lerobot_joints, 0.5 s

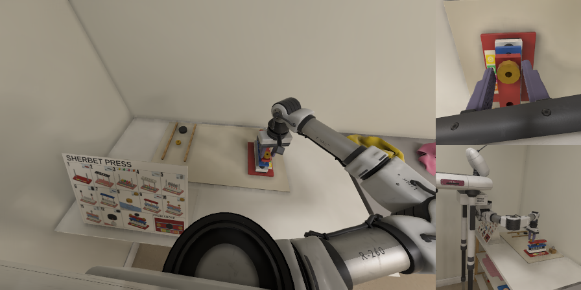R joints 79 94 -89 118 -86 88 -153, 647 -150 951, 0 0 -100, -20 98 0, 37. Torso joints 673. Base. Head 7 50. Camera 246 9 1460, 64 8 -77, 12 -99 0
{"j1.pos": 79.2, "j2.pos": 94.4, "j3.pos": -89.3, "j4.pos": 117.7, "j5.pos": -86.0, "j6.pos": 88.4, "j7.pos": -153.0, "grip.pos": 34, "t1.pos": 672.7, "forward.pos": 0.0, "left.pos": 0.0, "turn_left.pos": 0.0, "pan.pos": 7.0, "tilt.pos": 49.9}

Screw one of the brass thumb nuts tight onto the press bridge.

{"j1.pos": 79.1, "j2.pos": 94.8, "j3.pos": -89.5, "j4.pos": 117.7, "j5.pos": -85.8, "j6.pos": 88.1, "j7.pos": -143.0, "grip.pos": 0, "t1.pos": 672.7, "forward.pos": -0.2, "left.pos": 0.1, "turn_left.pos": 0.0, "pan.pos": 7.0, "tilt.pos": 49.9}
